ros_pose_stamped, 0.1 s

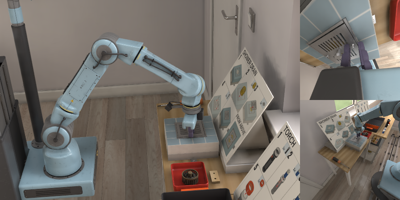R 578 -83 89, 0 0 -100, -28 -96 0, 18. Base. Camera 404 -1583 1078, 1 87 -49, 100 -5 -5
pose: {position: {x: 0.5776, y: -0.0834, z: 0.0888}, orientation: {x: -0.990, y: 0.143, z: -0.001, w: 0.001}}
gripper: {position: 0.0184}
base: {forward: 0.0000, left: 0.0000, turn_left: 0.000}

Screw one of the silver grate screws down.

pose: {position: {x: 0.5737, y: -0.0834, z: 0.0888}, orientation: {x: -0.995, y: -0.096, z: -0.001, w: 0.001}}
base: {forward: 0.0000, left: -0.0002, turn_left: 0.000}
